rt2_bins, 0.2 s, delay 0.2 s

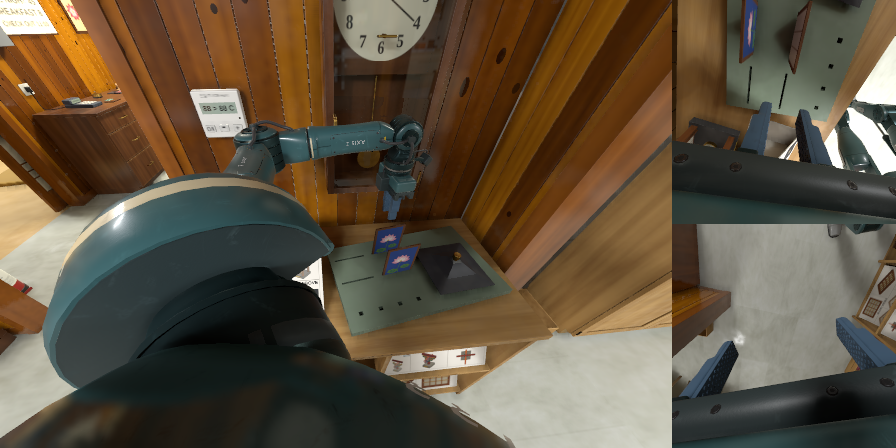R 229 -542 1137, 0 0 -100, 0 100 0, 110. L 447 410 1039, -1 -1 -100, -31 -95 1, 28. Base. Head 59 41. Camera 73 72 1416, 39 64 -66, 86 -52 0

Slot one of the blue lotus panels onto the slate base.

0 128 128 128 128 128 128 0 140 121 97 129 128 128 189 128 128 128 128 128
